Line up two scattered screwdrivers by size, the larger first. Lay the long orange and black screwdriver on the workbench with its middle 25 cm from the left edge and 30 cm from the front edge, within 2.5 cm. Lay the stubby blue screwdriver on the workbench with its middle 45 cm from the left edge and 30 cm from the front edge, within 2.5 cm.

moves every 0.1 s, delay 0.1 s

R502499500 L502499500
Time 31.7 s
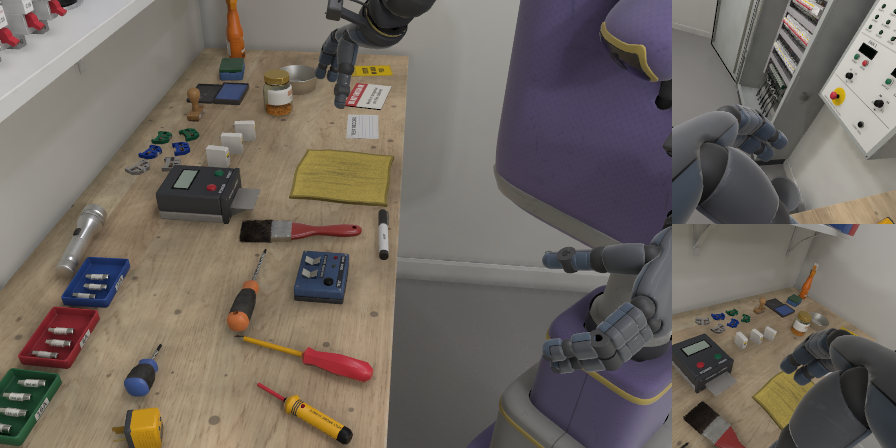C535 R496588458467594494479499598082t517489604i526592607m507592607e501503490 L548592346418551525517480597082t517511604i526408607m507408607e653605355

R502501500e500497496 L501501500
R502506500e502494489 L501506500e499507500
R501512500e503496484 L501512500e499514500
R501517500e503502484 L502518500e500519500
R501523500e501509483 L502523500e502521500
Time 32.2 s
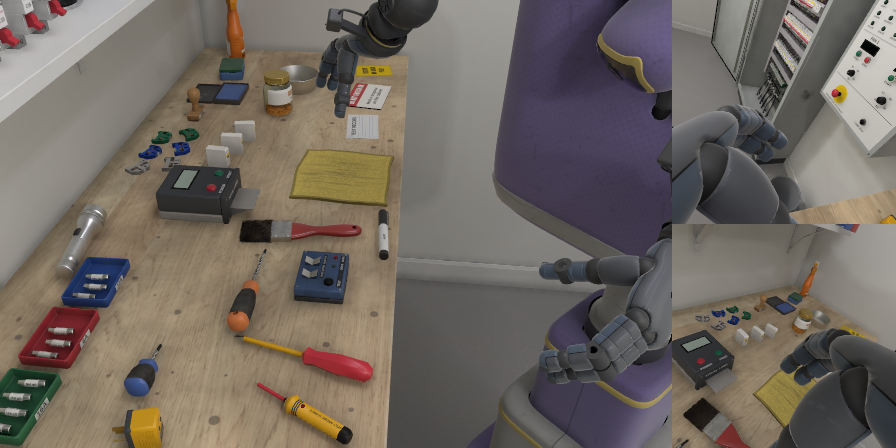C535 R496594458467594494479499598082t517489604i526592607m507592607e501502484 L548598346418551525517480597082t517511604i526408607m507408607e653610355

R502524501e500512484 L501524500e503521500
R502521501e501513488 L501522500e501520500
R501518500e501513492 L502519500e500520500
R501518500e501515493 L502518500e499520500
R502518500e501515493 L501519500e499520499
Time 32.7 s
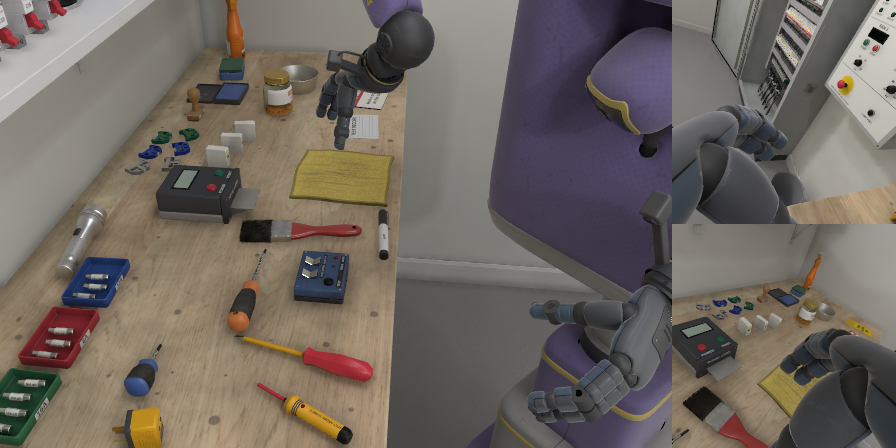C535 R496607458467594494479499598082t517489604i526592607m507592607e502510478 L548611346418551525517480597082t517511604i526408607m507408607e654622355

R502518500e501515493 L501518500e499520499
R501518500e501515493 L501517500e499520499
R501518501e501515493 L502518500e499520500
R501518501e501515492 L502519501e499520500
R502518500e501515492 L501519500e499521500
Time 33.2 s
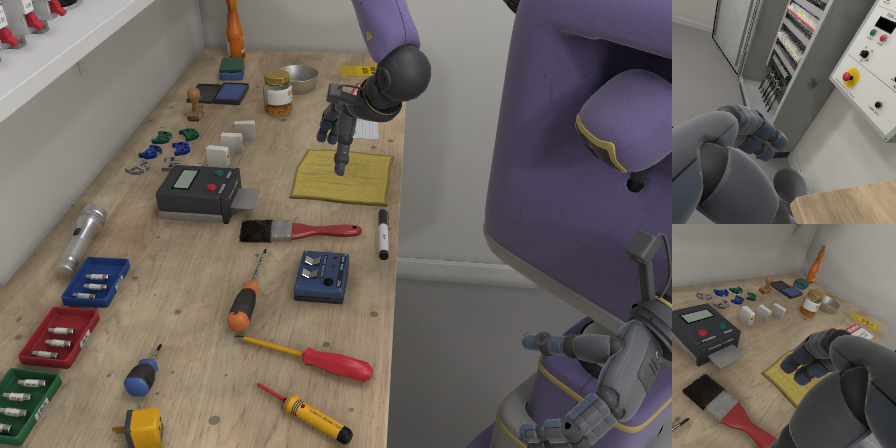C535 R496618458467594494479499598082t517489604i526592607m507592607e502518474 L548622346418551525517481597082t517511604i526408607m507408607e654633355

R502516500e502513493 L501517500e497521499
R501511500e504509495 L501511500e495520498
R501505500e504503495 L502504501e496511498
Re502499495
hold
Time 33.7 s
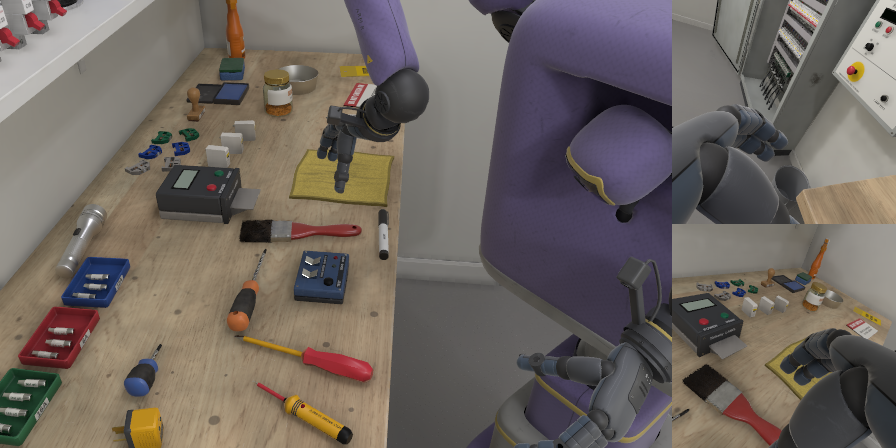C535 R496623458467594494479499598082t517489604i526592607m507592607e504521472 L548627346418551525517481597082t517511604i526408607m507408607e653640355

L501501500
hold
Rt500502501i500498500m500498500
R500501499497503502500t500511501i500488500m500488500e497507505
R497505496493506504500t500511501e492515515
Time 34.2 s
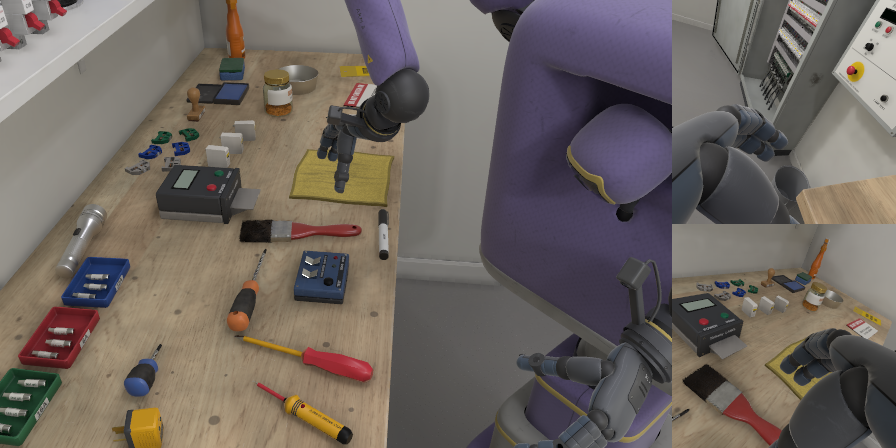C535 R496623458467594494480500598082t517491605i526590607m507590607e504521471 L548627346418551525517480597082t517511604i526408607m507408607e653640355

R495506494491508506500t500513501i500489500m500489500e490521521
R495506494489509507500t500511500i500488500m500488500e492522521
R495506494488510507500t500505500i500496500m500498500e494518519
R495506494487511507500t500501500m500499500
R495505494487511507500t500504500i500497500m500498500
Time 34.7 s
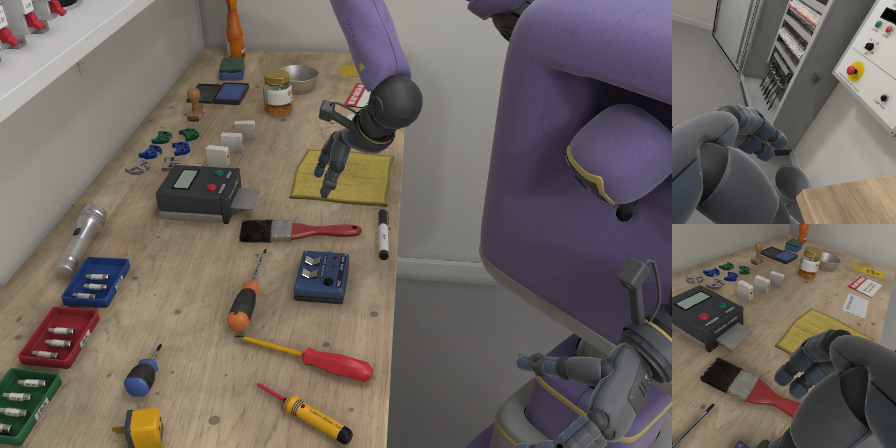C535 R492627454453586481497521598054t517506606i526575607m507575607e499532483 L548627346418551525517480597082t517511604i526408607m507408607e653640355

R495505495487511507500t501515499i500489498m500493499
R495505495486511506500t500501500i500499500m500499500
R495504495486511505500t500498500i500499500m500499500
R495503495487511505500e500506507
R495503495487511505500
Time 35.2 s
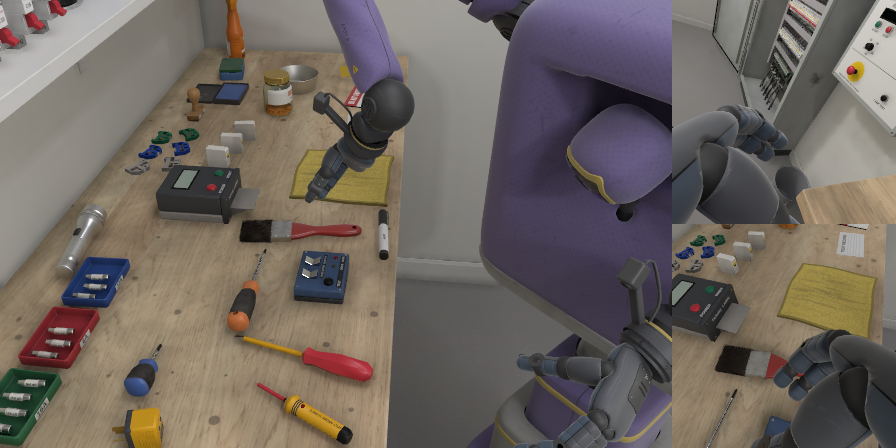C535 R488630450439574471514546588046t517510606i526571607m507571607e499537488 L548627346418551525517481597082t517511604i526408607m507408607e653640355

R496503495486511505500
R496502495486511504500
R496502496486511504500
R496502496486511504500
R496501496485512503500
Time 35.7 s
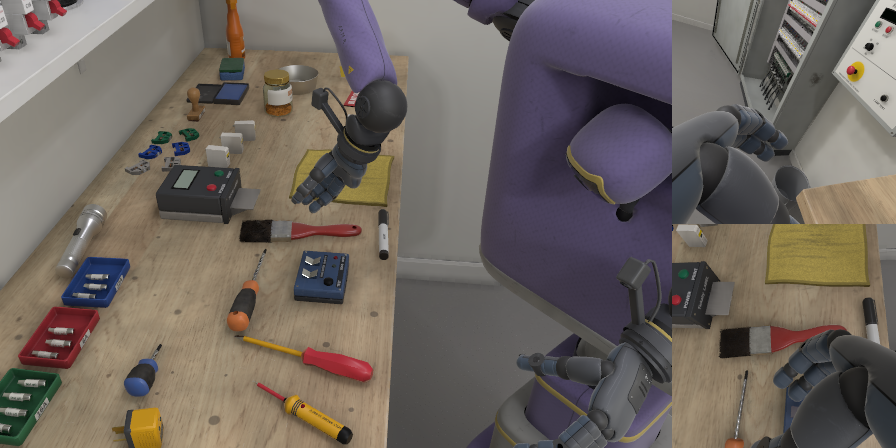C535 R485632448428561467527568568046t517509606i526571607m507571607e499543496 L548627346418551525517480597082t517511604i526408607m507408607e653640355

R496501497485512502500
R496501497486511502500
R496501497486511502500
R496500497485511502500
R497499497485511501500
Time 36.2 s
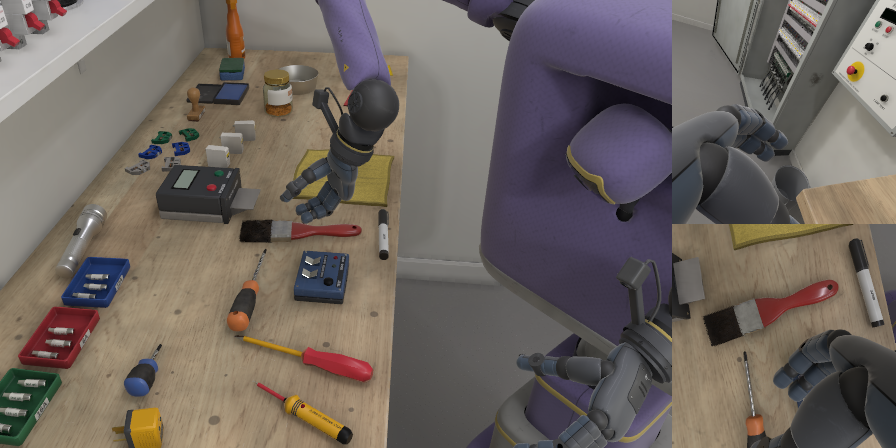C535 R481632446419549469536585539046t517509606i526571607m507571607e502549505 L548627346418551525517480597082t517511604i526408607m507408607e653640355

R497499498486511500500
R497500498486511500500e506508512
R497500498485511500500
R497499498485511500500
R498499498485511499500
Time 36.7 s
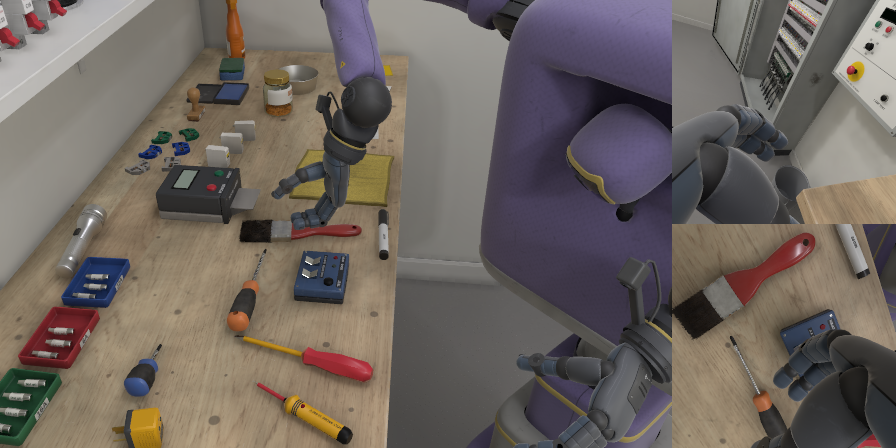C535 R479633445413541474542591505046t517509606i526571607m507571607e506556514 L548627346418551525517480597082t517511604i526408607m507408607e653640355

R498499499486511499500e508509512
R497499499486511498500
R498499498485510498500
R498499498485510498500
R498499499485511497500e508509510
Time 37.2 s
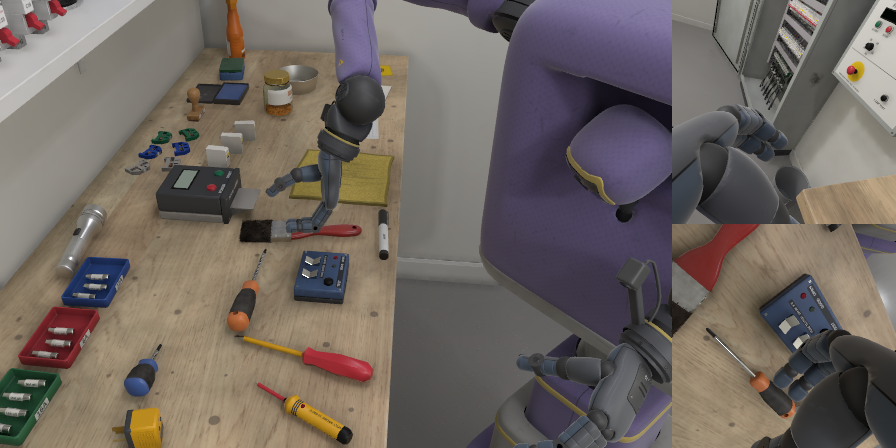C535 R477633444410539481543585471046t517509606i526571607m507571607e511562521 L548627346418551525517481597082t517511604i526408607m507408607e653641355

R498499499485511496500
R499498499486510496500
R499498500486510496500
R498498500485510496500
R498499499485510496500
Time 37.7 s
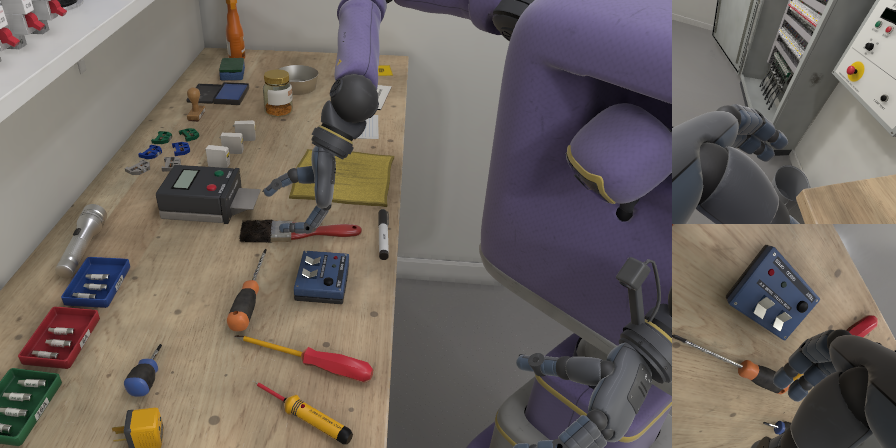C535 R475633444410542487541571443046t517509606i526571607m507571607e516567526 L548627346418551525517480597082t517511604i526408607m507408607e653640355

R499499499486510496500
R499498499486509495500e514517509
R499498500485509494500
R499499500485509494500
R499499500486509494500
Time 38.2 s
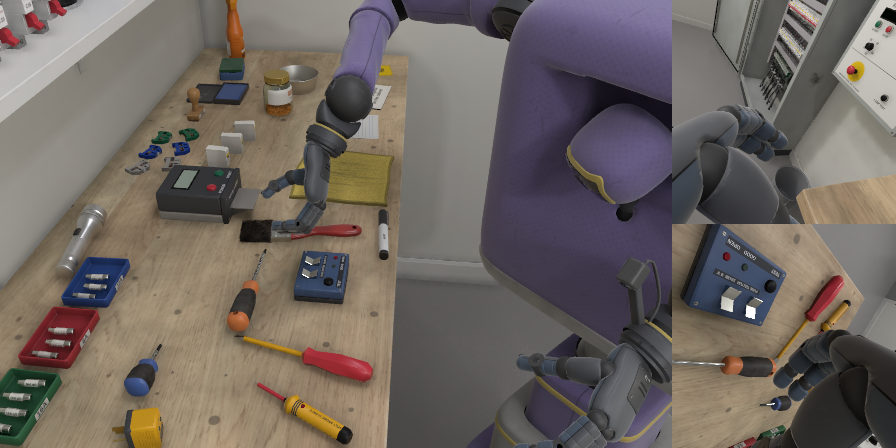C535 R474633444413548491535547419046t517509606i526571607m507571607e524576531 L548627346418551525517480597082t517511604i526408607m507408607e653640355

R499499500486509494500
R499498500486509493500
R500498500486509492500
R500499500486509493500
R499499500486509493500
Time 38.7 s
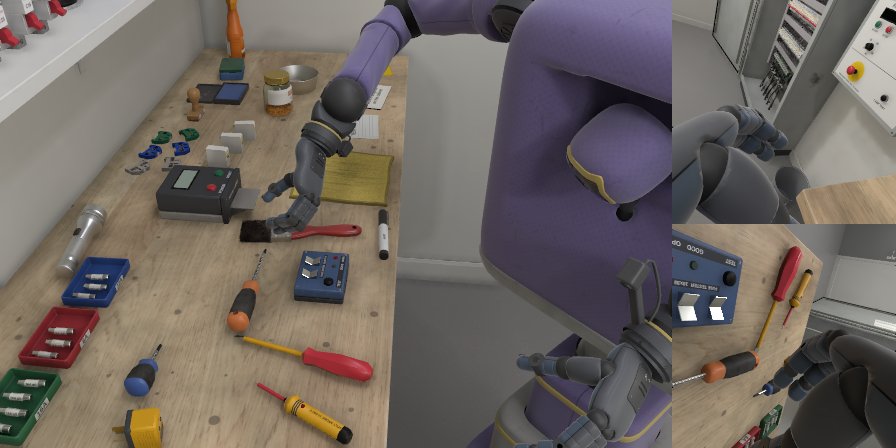C535 R473634444420559491523516404046t517509606i526571607m507571607e532586534 L548627346418551525517481597082t517511604i526408607m507408607e653640355

R499499500486509492500
R499499499486509492500
R499499500486508492500
R500499500486508491500
R500500500486508491500
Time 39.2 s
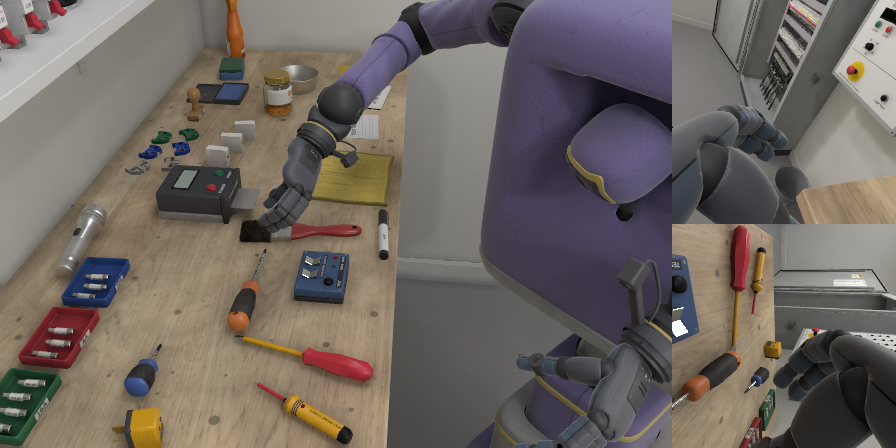C535 R472635444429569486507487401046t517509606i526571607m507571607e539594535 L548627346418551525517480597082t517511604i526408607m507408607e653640355

R499500500486508491500
R499500500487508491500
R500500499487507490500
R500500500486507490500
R499500500487507490500
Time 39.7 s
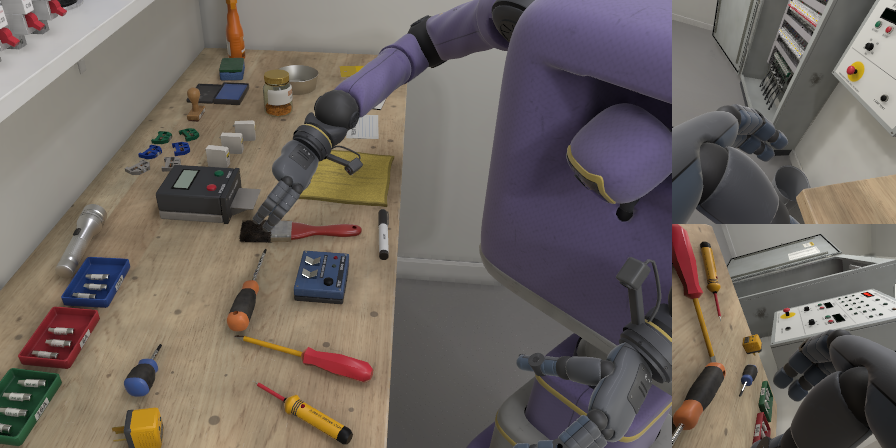C535 R471636444440577477488462408046t517509606i526571607m507571607e543599534 L548627346418551525517480597082t517511604i526408607m507408607e653640355

R499500500487508490500
R499501499487508490500
R499501499487507490500
R500500500491505493500
R501500500497502497500
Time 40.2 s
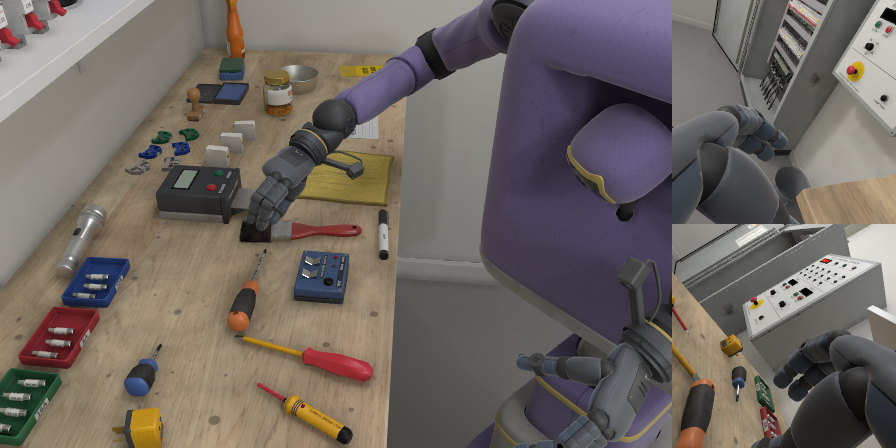C535 R470637443451580466468447422046t517509606i526571607m507571607e546605532 L548627346418551525517480597082t517511604i526408607m507408607e653640355

hold
R501498500
R501498500500500500500
R501499500496502497500
R500501500491505492500
R499502500488507489500
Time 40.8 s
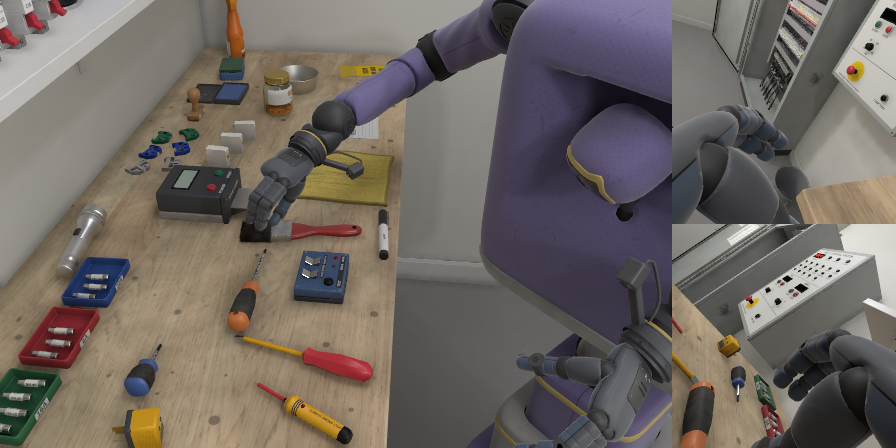C535 R470638443454581463463445425046t517509606i526571607m507571607e547606531 L548627346418551525517480597082t517511604i526408607m507408607e653640355

R498502499487507489500
R499502499488507489500
R499502499488507488500
R498502499488507488500
R498504499489507488500
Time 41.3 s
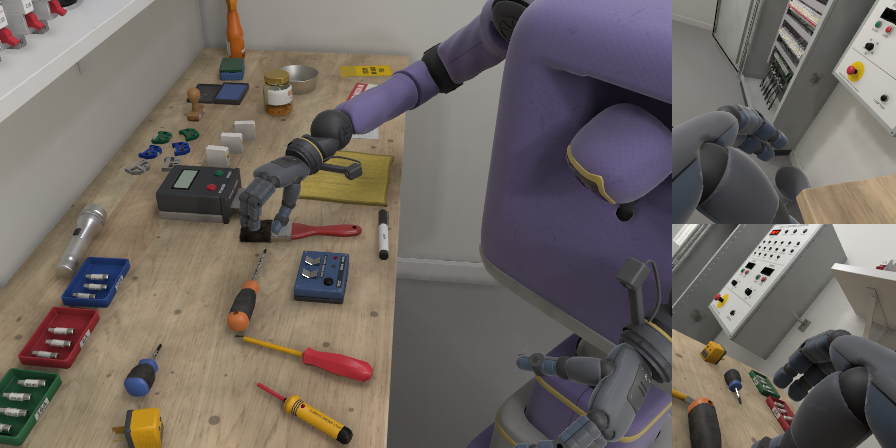C535 R469640442467580450441441445046t517509606i526571607m507571607e550612528 L548627346418551525517480597082t517511604i526408607m507408607e653640355

R498504499489508488500
R498503499488508488500
R498504499489507488500
R498505499489507488500
R498505499489508488500
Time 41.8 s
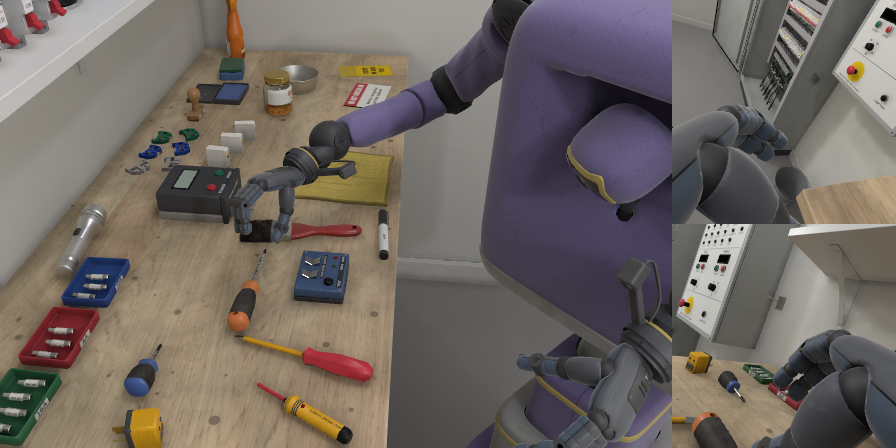C535 R467643441477574437421448467046t517509606i526571607m507571607e554620521 L548627346418551525517480597082t517511604i526408607m507408607e653640355

R498505499490508487500
R498506498490509487500
R497506498490509488500
R497507498491509488500
R497507499491509487500
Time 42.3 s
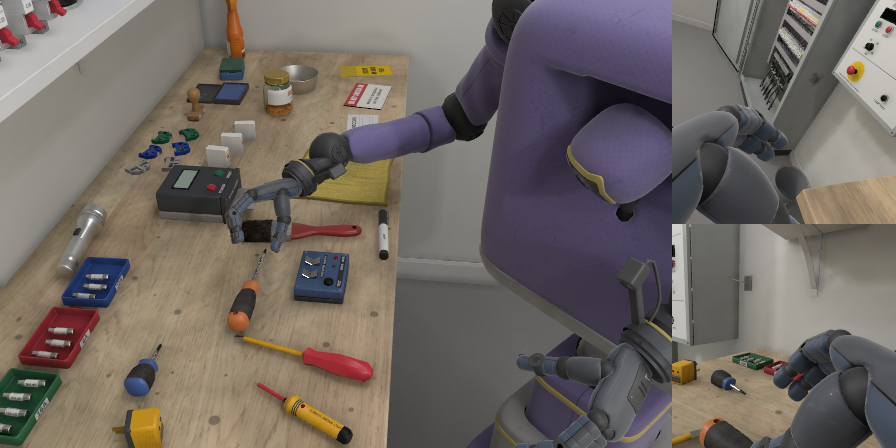C535 R466647440484566426407465490046t517509606i526571607m507571607e560630510 L548627346418551525517480597082t517511604i526408607m507408607e653640355

R497507498492509488500
R498507498493508489500
R498506498494508491500
R498505499495507492500
R499503499497504495500
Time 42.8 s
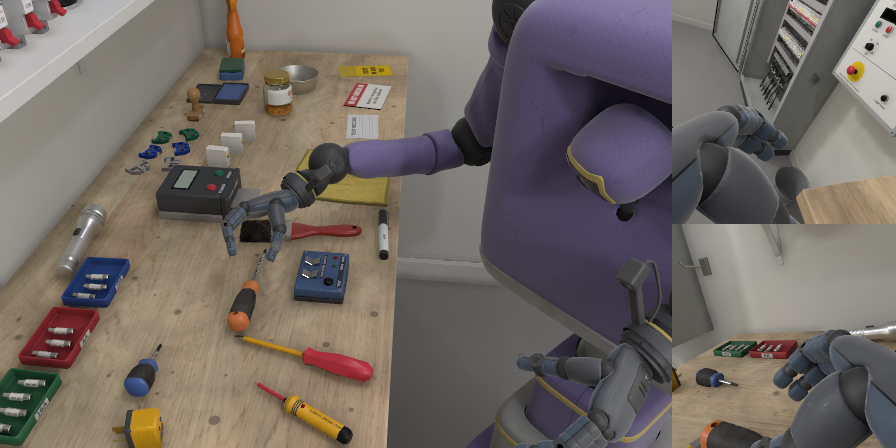C535 R464651439485558420401486509046t517509606i526571607m507571607e563636499 L548627346418551525517480597082t517511604i526408607m507408607e653640355

hold
R501499500500500500500
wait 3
R502498500
R502497501
R502497501
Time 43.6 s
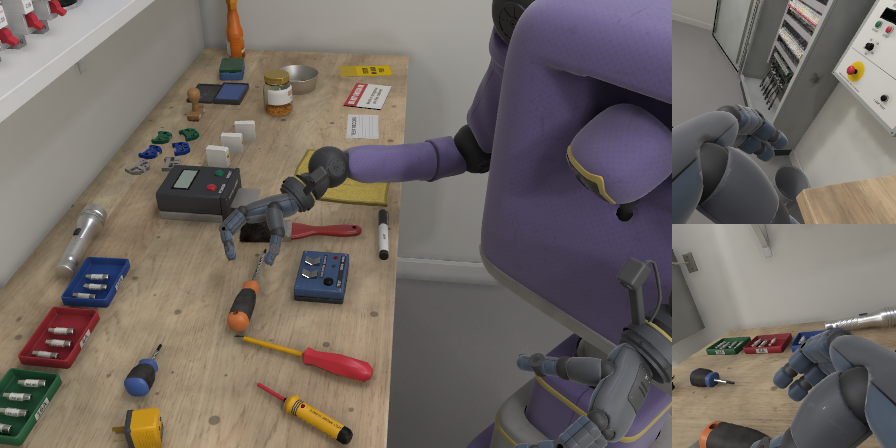C535 R464652438485558420401489511046t517509606i526571607m507571607e563636498 L548627346418551525517480597082t517511604i526408607m507408607e653640355

hold
hold
R500503492t500501500i500499500m500499500
R499507483t500504500i500497500
R497512477t500501500i500499500
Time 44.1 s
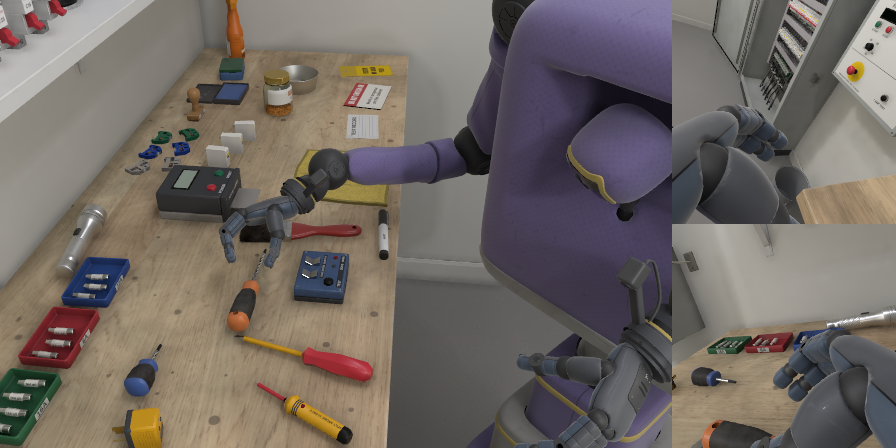C535 R463653435485558420401489511044t517510606i526570607m507570607e563637495 L548627346418551525517480597082t517511604i526408607m507408607e653640355

R497516475
R498518479
R499518486t500504500i500495500m500495500
R500516493t500506499i500495499m500498499
R500512498t500504500i500496500m500496500
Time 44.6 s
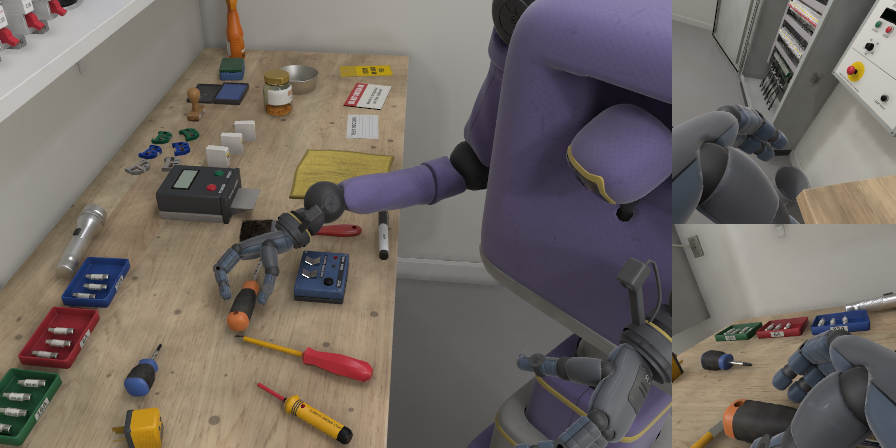C535 R462663425485558420401489511037t517514606i526567606m507567606e560639488 L548627346418551525517480597082t517511604i526408607m507408607e653640355

R501505500t500507499i500495499m500497500
Rt501515497i500489497m500494499
Rt500499500i500500501m500500501
Ri500502501m500499501
Rt500506499i500495499m500498500
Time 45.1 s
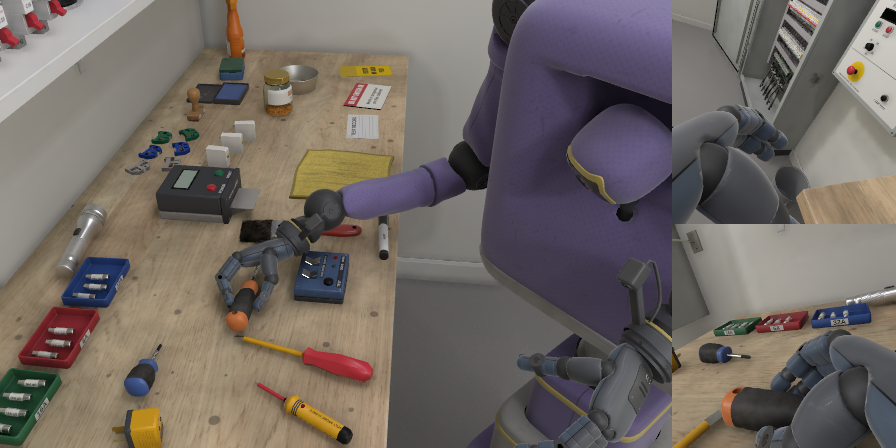C535 R462665425485558420401489511031t517517605i526564607m507564607e560639488 L548627346418551525517480597082t517511604i526408607m507408607e653640355

Rt501518496i500487496m500493498
Rt502526492i500482493m500490497
Ri500483494
Ri500483494m500491498
R501498500
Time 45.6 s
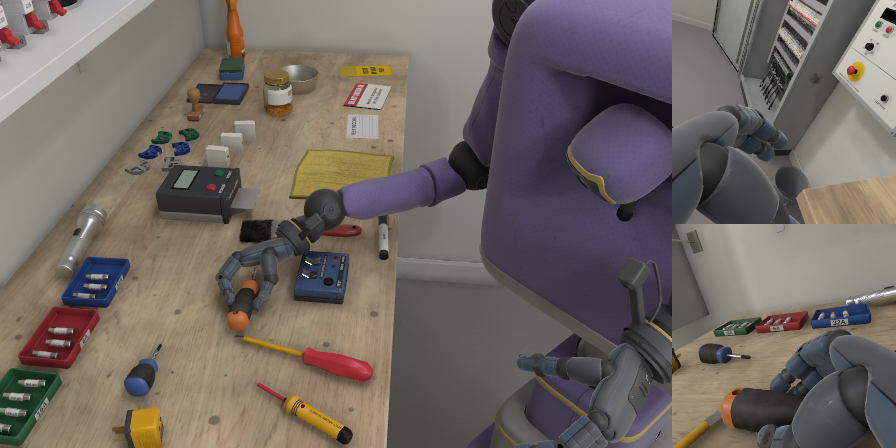C535 R462665425485558420401489511025t516521605i526562606m507562606e560639488 L548627346418551525517480597082t517511604i526408607m507408607e653640355

R500493500
R500486499i500483494
R500479497
R499477496
R498478494e495500495
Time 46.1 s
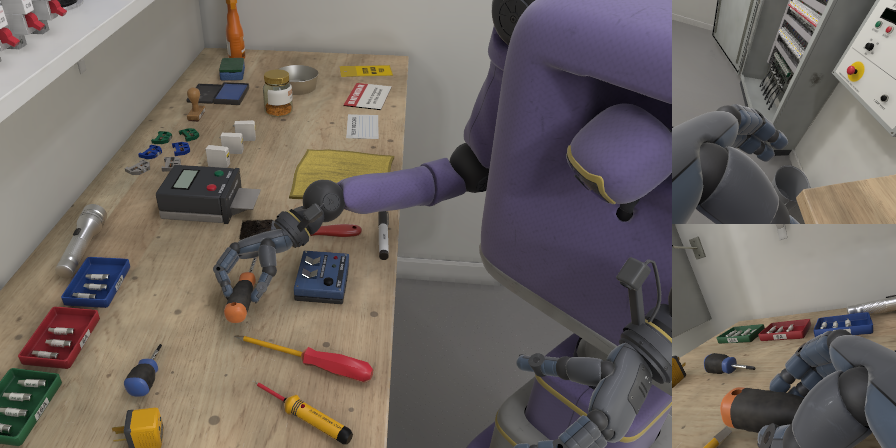C535 R462657424485558420401489511025t516521605i526561606m507561606e560640486 L548627346418551525517480597082t517511604i526408607m507408607e653640355

R498482493e492499500
R499489495e494499502
hold
hold
Rt504524492
R500498498500499500500
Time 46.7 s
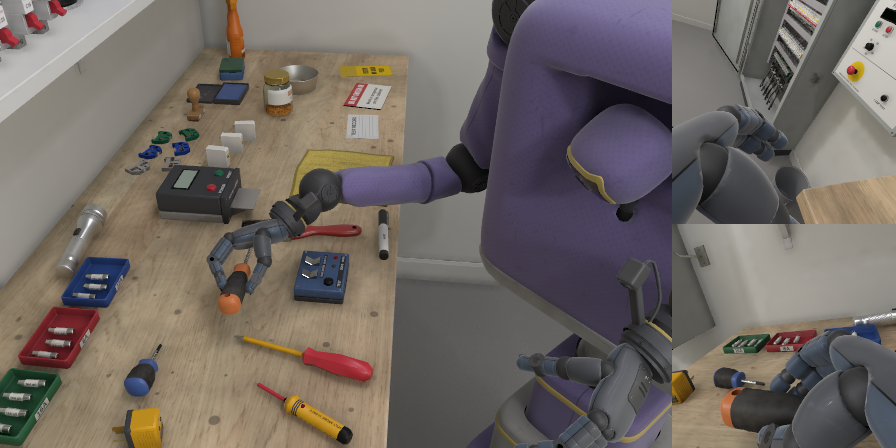C535 R461653422485558420401489511025t516521605i526561606m507561606e558639486 L548627346418551525517480597082t517511604i526408607m507408607e653640355

R495496488500496500500
R489495476500493500500
R484497466500488500500
R481499460500484500500
R480505460500484500500
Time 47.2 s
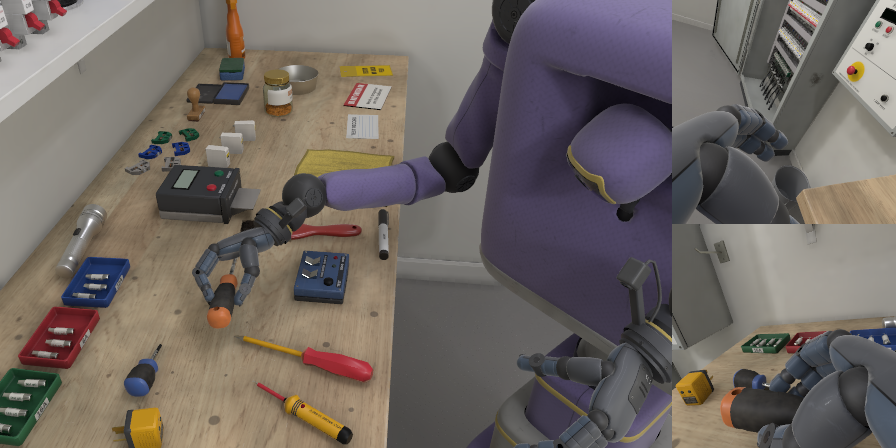C535 R455652409497557418401490496025t516521605i526561606m507561606e542635483 L548627346418551525517480597082t517511604i526408607m507408607e653640355

R482513464500485500500
R487519474500490500500
R492522483500495500500
R497519491
R500514496
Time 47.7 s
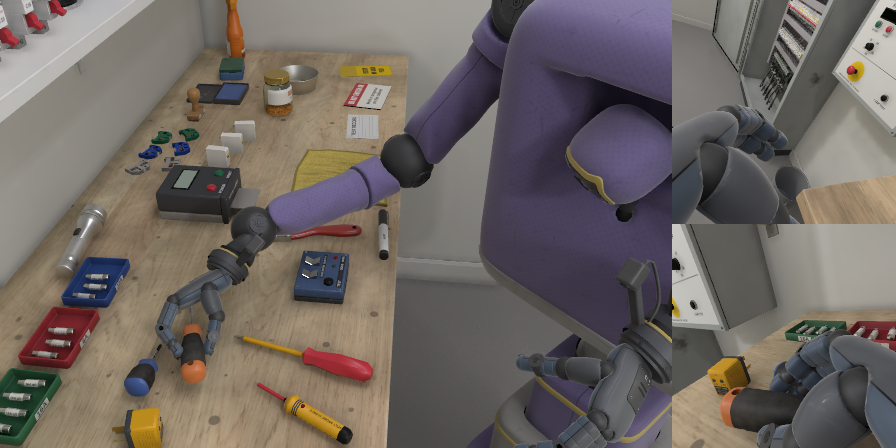C535 R448662394513557419403490477025t516521605i526561606m507561606e528629473 L548627346418551525517480597082t517511604i526408607m507408607e653640355

R501507500501500501500
hold
hold
Rt503518495i500487496m500493498
R501500501t501506499i500496499m500498500
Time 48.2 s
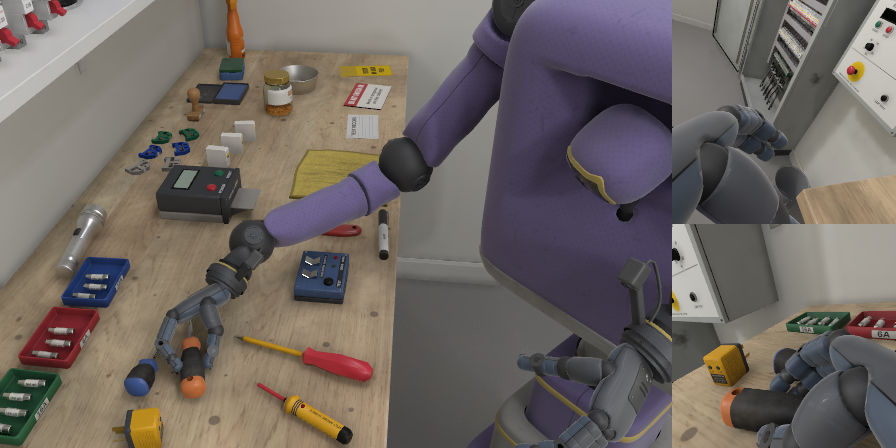C535 R448664394513558419403489477025t517521605i526561606m507561606e528629472 L548627346418551525517480597082t517511604i526408607m507408607e653640355

Rt500499500i500501500m500501500
Rt500497500i500503500m500503500
R501500500t499495500i500505500m500505500
R501499500t499490500i500509500m500508500
R501490500i500509500m500506500
